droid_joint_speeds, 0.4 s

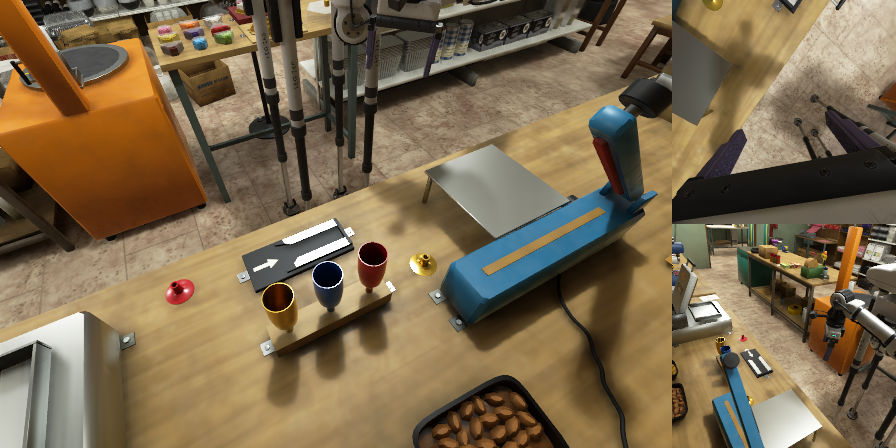R joints -57 103 56 127 57 102 -38, 548 -72 265, 1 -9 -100, -65 -76 6, 110. Torso joints 638. Base. Camera 1094 -495 572, -57 28 -77, 46 89 -3

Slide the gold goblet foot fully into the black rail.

[-0.01, 0.00, 0.00, 0.00, 0.00, 0.00, 0.00, 0.00, 0.000, 0.000, -0.152, -0.001]
